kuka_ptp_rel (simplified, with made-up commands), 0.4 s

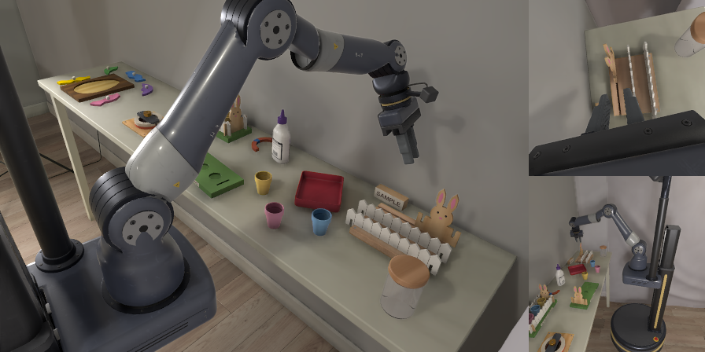R joints 3 47 56 -28 69 79, 656 -128 1051, 13 -44 -89, -96 -29 0, 24. Torso joints 534. Base. Camera -64 -529 1501, 50 66 -56, 81 -59 2

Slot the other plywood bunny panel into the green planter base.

PTP_REL {A1 4.84, A2 8.77, A3 -11.84, A4 0.29, A5 3.68, A6 0.60}
